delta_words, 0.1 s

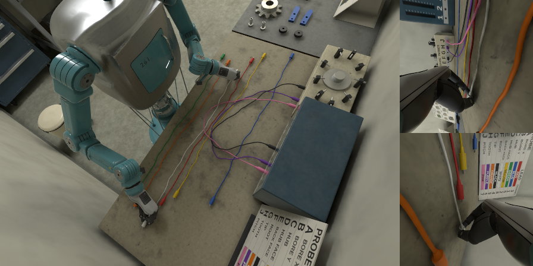R -318 809 -22, -33 70 -63, 86 -5 -50, 1, tips 14 35 124, 16 58 126, 6 43 71. L 64 810 638, 39 71 59, -86 5 51, 1, tips 14 -35 123, 16 -59 124, 7 -44 65. Base. Camera 821, -12 92 38, 99 13 0

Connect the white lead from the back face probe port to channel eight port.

R up 11 tipaway 0 close 1t503516495i502485494m500500498 L up 10 tipaway 0 close 1t502489497i501511497m500499498 B500500500
